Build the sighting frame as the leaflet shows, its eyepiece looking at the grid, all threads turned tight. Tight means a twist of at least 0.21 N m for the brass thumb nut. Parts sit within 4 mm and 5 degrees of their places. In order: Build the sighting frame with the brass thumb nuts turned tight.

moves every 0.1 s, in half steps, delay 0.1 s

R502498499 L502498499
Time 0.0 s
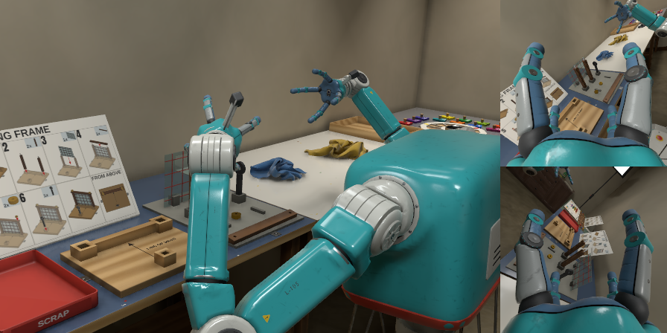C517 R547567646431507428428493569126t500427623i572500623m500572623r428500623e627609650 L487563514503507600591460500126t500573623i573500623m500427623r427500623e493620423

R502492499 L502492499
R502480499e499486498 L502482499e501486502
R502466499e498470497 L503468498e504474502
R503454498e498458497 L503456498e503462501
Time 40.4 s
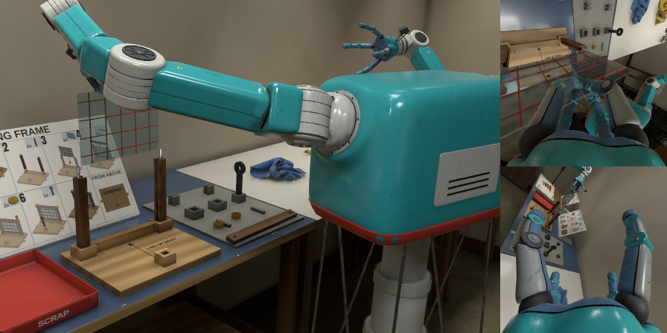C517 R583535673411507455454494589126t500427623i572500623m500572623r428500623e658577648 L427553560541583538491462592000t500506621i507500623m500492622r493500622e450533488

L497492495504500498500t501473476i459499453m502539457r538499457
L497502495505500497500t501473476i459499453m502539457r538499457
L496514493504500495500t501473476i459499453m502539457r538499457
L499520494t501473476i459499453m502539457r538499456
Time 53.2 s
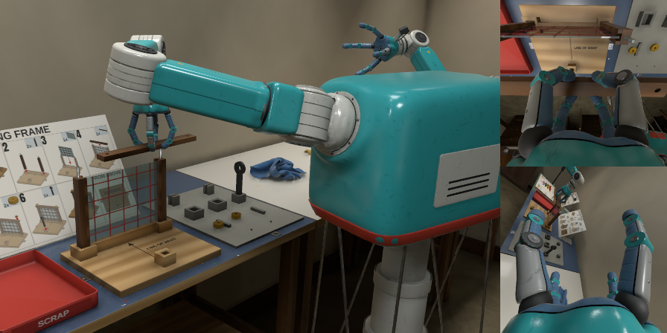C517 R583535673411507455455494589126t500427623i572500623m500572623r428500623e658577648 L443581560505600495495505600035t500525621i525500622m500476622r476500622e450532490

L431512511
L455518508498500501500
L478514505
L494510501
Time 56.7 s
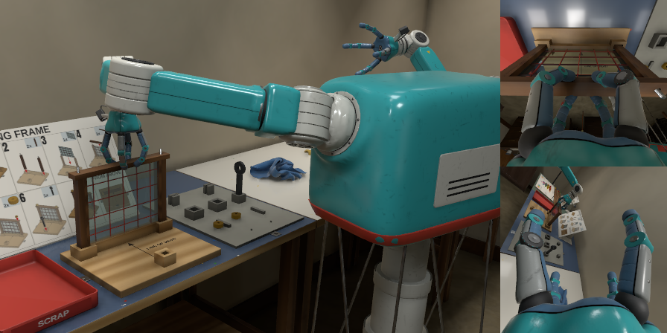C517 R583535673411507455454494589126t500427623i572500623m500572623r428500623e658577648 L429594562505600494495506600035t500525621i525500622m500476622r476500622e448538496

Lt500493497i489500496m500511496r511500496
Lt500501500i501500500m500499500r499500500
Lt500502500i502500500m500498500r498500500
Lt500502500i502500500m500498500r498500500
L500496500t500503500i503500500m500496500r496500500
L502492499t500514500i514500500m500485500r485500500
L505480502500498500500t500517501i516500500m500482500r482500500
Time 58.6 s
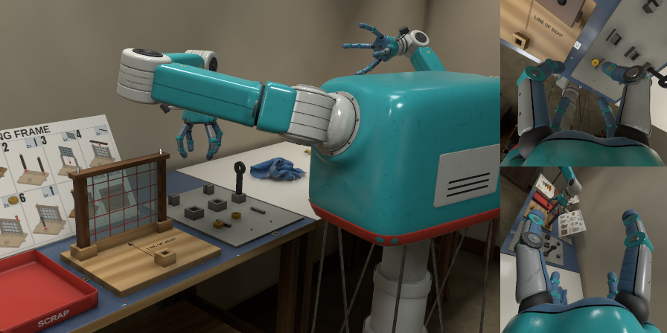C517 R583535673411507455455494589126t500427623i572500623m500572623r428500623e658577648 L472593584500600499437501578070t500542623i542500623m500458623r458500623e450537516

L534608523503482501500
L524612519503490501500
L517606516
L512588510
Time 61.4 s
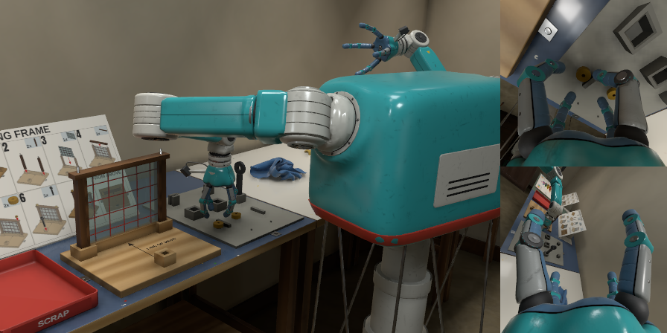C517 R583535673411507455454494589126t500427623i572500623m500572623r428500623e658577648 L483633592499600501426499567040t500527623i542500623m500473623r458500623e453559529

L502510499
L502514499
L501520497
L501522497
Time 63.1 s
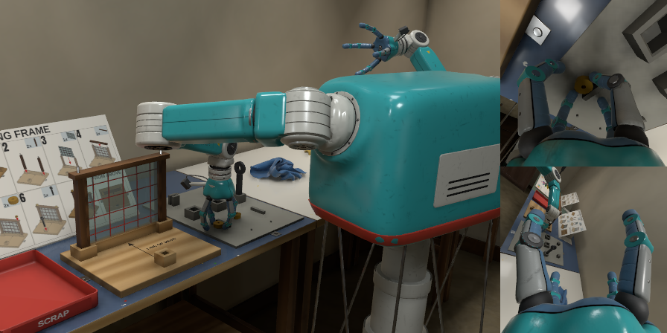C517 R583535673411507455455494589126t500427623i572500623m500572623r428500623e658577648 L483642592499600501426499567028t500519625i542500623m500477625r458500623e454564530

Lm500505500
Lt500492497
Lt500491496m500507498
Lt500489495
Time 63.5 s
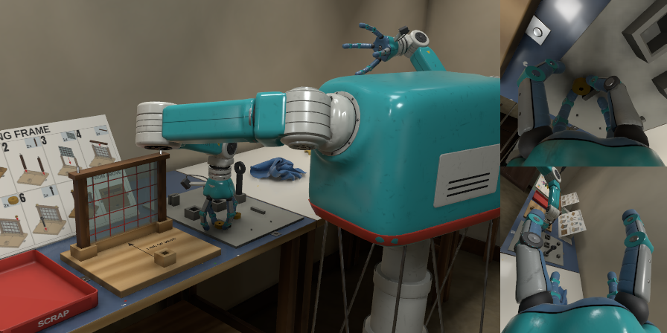C517 R583535673411507455454494589126t500427623i572500623m500572623r428500623e658577648 L483642592499600501426499567022t500513624i542500623m500477626r458500623e454564530

Lt500489495
hold
Lt500501500i496500500m500510496r504500500
L501488497r505500500
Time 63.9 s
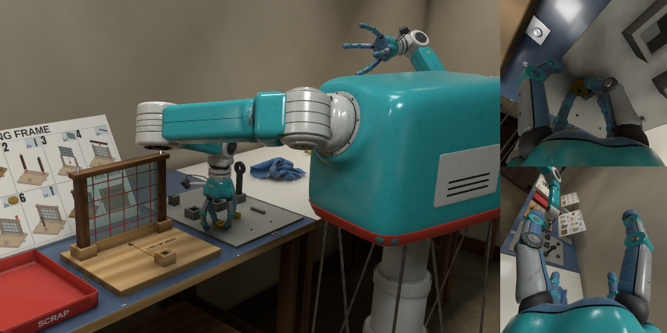C517 R583535673411507455454494589126t500427623i572500623m500572623r428500623e658577648 L483642592499600501426499567022t500510623i542500623m500475627r459500623e454564530

L501474497500498500500i495500500e496482497
L499450498500492500500i496500500m500508497r505500500e494468497
L498428496502480499500t500498499i496500500r505500500e491458491
L494406492502462499500i496500500m500506498
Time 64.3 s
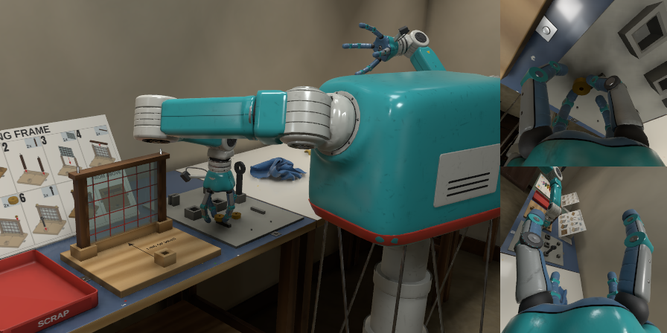C517 R583535673411507455454494589126t500427623i572500623m500572623r428500623e658577648 L482635592500600501423499564023t500514624i537500623m500478625r464500623e453560529

L489390488502444499500i496500500r504500500
L487380484502428499500i496500500r504500500
L486376482503418496500i496500500r504500500
L481376481503414496500i496500500r504500500
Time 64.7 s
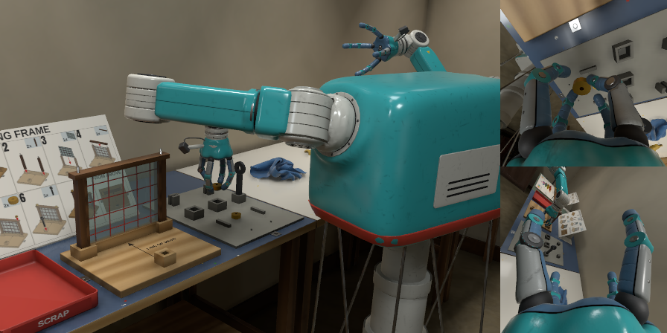C517 R583535673411507455454494589126t500427623i572500623m500572623r428500623e658577648 L480611589500600503403499523023t500515624i533500623m500479625r468500623e450548523

L476378481500414496500i496500500r504500500
L465386480502414495500i496500500r504500500
L449398480502414495500i496500500r504500500
L426422480502414495500i496500500r504500500
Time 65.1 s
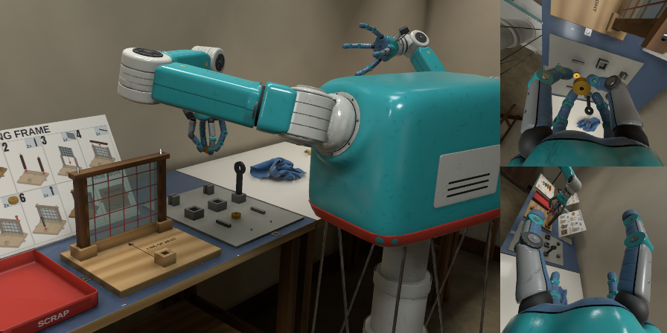C517 R584535673411507455454494589126t500427623i572500623m500572623r428500623e658577648 L473586585501600506409503460023t500515624i528500623m500479625r473500623e450536514

L409448482502416495500i496500500r504500500e501474459
L404480485499422494500i496500500r504500500
L412502488500432496500i496500500r504500500
L432518491501450497500i496500500r504500500
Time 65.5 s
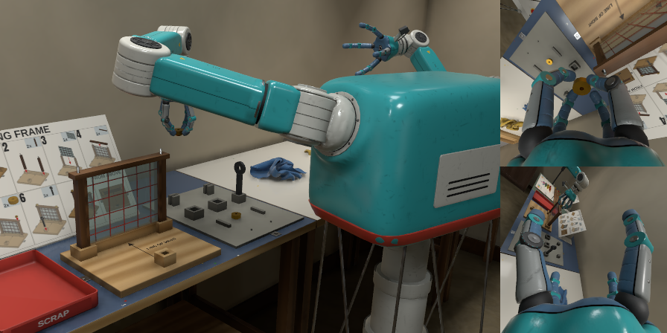C517 R583535673411507455455494589126t500427623i572500623m500572623r428500623e658577648 L454577581502600507448507415023t500515624i524500623m500479625r477500623e450530506

L455522492502468499500i496500500r504500500
L479518495500484500500i496500500r504500500
L495510498500496500500i496500500r504500500
L500504500i498500500r504500500
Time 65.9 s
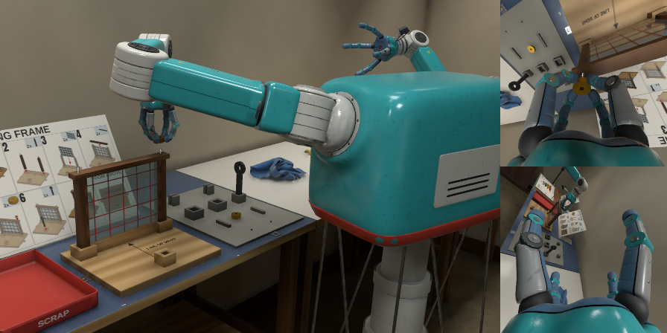C517 R583535673411507455454494589126t500427623i572500623m500572623r428500623e658577648 L446582580502600508468508406023t500515624i520500623m500479625r482500623e449533503

Li499500500r501500500
Lt500492496i492500496m500514494r507500496
Lt500487494i485500493m500521490r514500493
Lt500484491i480500489m500525486r519500489
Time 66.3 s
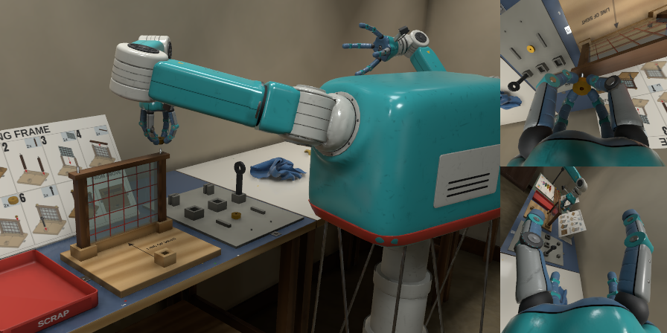C517 R583535673411507455454494589126t500427623i572500623m500572623r428500623e658577648 L446582580502600508467508406021t500514624i519500623m500479625r483500623e449533503

Li481500491m500525487r518500491
Li482500491
hold
hold
L502498499498500501500
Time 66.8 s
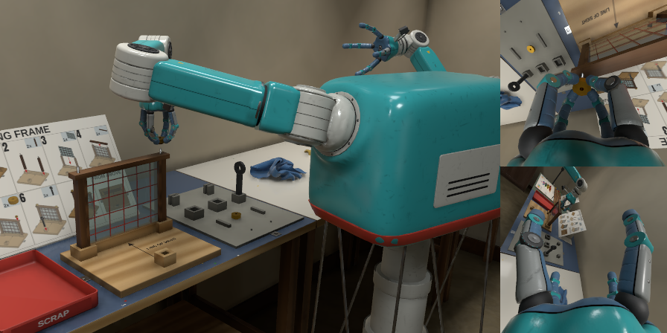C517 R583535673411507455455494589126t500427623i572500623m500572623r428500623e658577648 L446582580502600508467508406020t500514623i518500622m500480624r484500622e449533503

L503500501496500500500
L504502503494500501500
L503504501494500501500
L503504501494500501500
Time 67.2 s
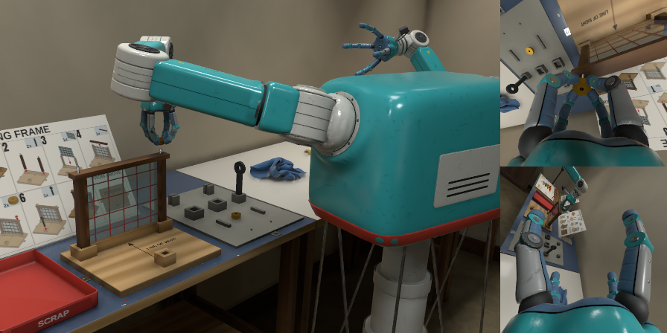C517 R583535673411507455455494589126t500427623i572500623m500572623r428500623e658577648 L446583581501600504467505406020t500514623i518500622m500480624r484500622e449533505

L502504499
L502500499
hold
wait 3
L500498500
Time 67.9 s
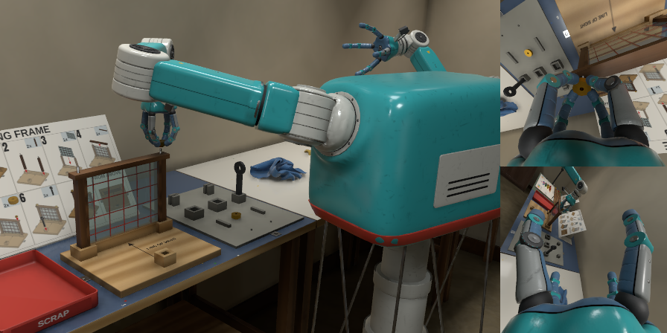C517 R583535673411507455455494589126t500427623i572500623m500572623r428500623e658577648 L446584581501600502467502406020t500514623i518500622m500480624r484500622e449533507

L500500500
L501504497
L501506497501500502500
L499508498
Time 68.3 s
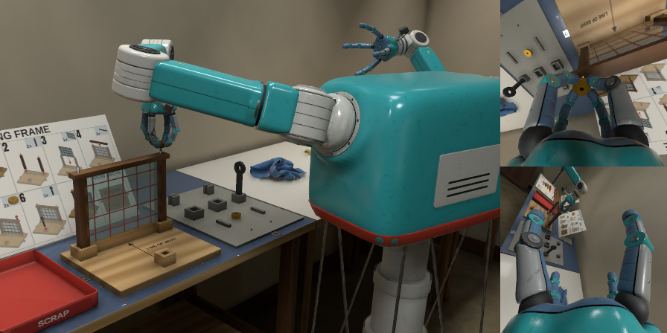C517 R583535673411507455454494589126t500427623i572500623m500572623r428500623e658577648 L446585581501600502467503406020t500514623i518500622m500480624r484500622e449534507

L501508497
L502508499
L502508499
L501506497
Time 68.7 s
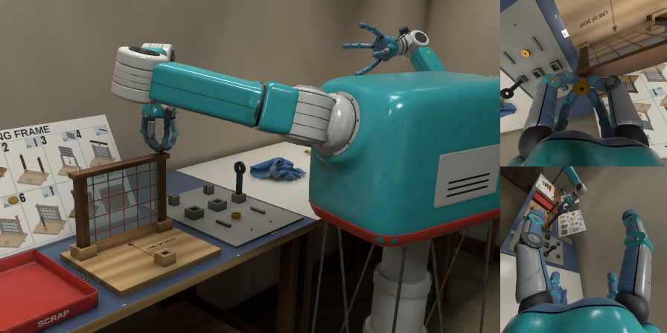C517 R583535673411507455454494589126t500427623i572500623m500572623r428500623e658577648 L446588581501600503467503406020t500514623i518500622m500480624r484500622e449535507

L501504497
L502496499
hold
hold
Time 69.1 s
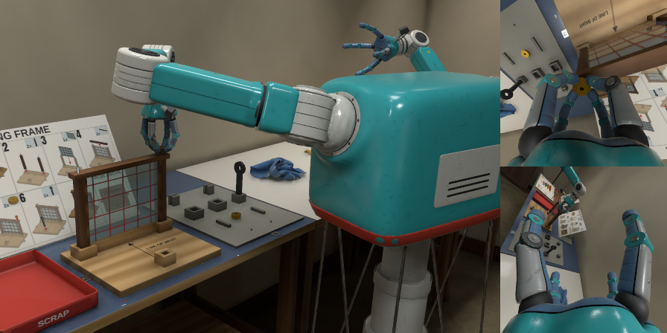C517 R583535673411507455455494589126t500427623i572500623m500572623r428500623e658577648 L446588581501600502467502406020t500514623i518500622m500480624r484500622e449535507

hold
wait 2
L499498498500528500500
L499498498500558500500
L500498500500584500500
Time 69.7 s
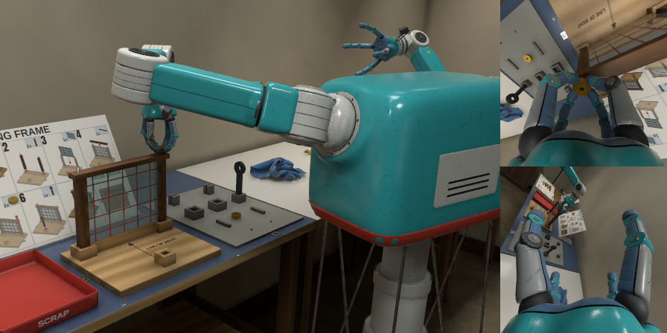C517 R583535673411507455454494589126t500427623i572500623m500572623r428500623e658577648 L446588581501600502454502411020t500514623i518500622m500480624r484500622e449535507

L499498503500602500500
L499498503500610500500
L501498502500612500500
L501498502501612502500
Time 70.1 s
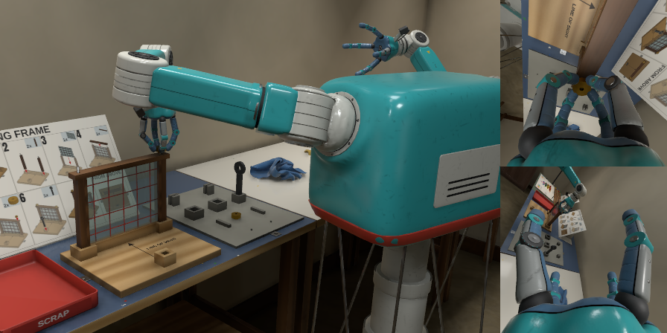C517 R583535673411507455455494589126t500427623i572500623m500572623r428500623e658577648 L446588581502600501406502467020t500514623i518500622m500480624r484500622e449537508

L501498502501612502500
L503498501500612500500
L503498501500614500500e501498506
L503498501500612500500
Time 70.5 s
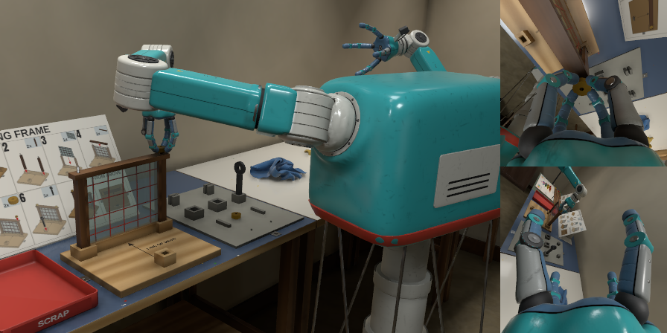C517 R583535673411507455455494589126t500427623i572500623m500572623r428500623e658577648 L446588582501600499418502557020t500514623i518500622m500480624r484500622e449538510

L504498500501612502500
L504498498501612502500
L504498498500612500500
L505498497498612501500
